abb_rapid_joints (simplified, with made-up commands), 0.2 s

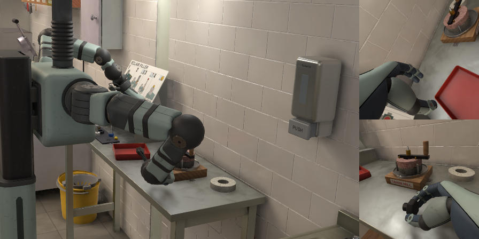R joints 88 56 26 133 -38 24 -58, 351 -82 780, -3 79 -62, 100 4 -1, 23, tips 13 20 104, 20 57 105, 5 56 105, -8 34 50. L joints 166 67 10 128 38 0 -65, 431 293 912, 0 0 -100, -91 42 0, 50, tips 13 -8 104, 20 -71 105, 6 -70 105, -9 -34 55. Torso joints 661. Base. Camera -336 -1463 1394, 47 85 -25, 88 -47 5
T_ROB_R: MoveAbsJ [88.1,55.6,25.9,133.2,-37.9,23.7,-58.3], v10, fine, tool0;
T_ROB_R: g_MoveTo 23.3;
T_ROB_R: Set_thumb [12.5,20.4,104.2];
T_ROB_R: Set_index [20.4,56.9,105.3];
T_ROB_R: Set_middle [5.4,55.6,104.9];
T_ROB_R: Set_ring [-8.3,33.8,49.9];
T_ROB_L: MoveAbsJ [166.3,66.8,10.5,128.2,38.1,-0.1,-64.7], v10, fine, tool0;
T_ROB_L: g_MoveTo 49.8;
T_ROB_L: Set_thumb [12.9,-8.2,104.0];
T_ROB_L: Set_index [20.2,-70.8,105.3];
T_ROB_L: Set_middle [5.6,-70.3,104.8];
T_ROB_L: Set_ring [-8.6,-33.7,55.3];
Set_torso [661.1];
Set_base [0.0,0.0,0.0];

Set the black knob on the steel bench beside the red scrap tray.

T_ROB_R: MoveAbsJ [88.4,55.2,26.2,133.0,-37.6,24.0,-57.7], v20, fine, tool0;
T_ROB_R: g_MoveTo 8.0;
T_ROB_R: Set_thumb [13.5,30.5,102.1];
T_ROB_R: Set_index [19.4,49.9,103.3];
T_ROB_R: Set_middle [5.4,51.4,103.4];
T_ROB_R: Set_ring [-8.3,34.8,47.9];
T_ROB_L: MoveAbsJ [166.5,66.9,10.4,128.3,38.2,-0.1,-64.7], v10, fine, tool0;
T_ROB_L: g_MoveTo 50.4;
T_ROB_L: Set_thumb [13.0,-8.1,104.1];
T_ROB_L: Set_index [20.8,-70.4,105.3];
T_ROB_L: Set_middle [5.5,-70.5,104.7];
T_ROB_L: Set_ring [-8.6,-33.7,55.4];
Set_base [0.2,0.0,0.0];
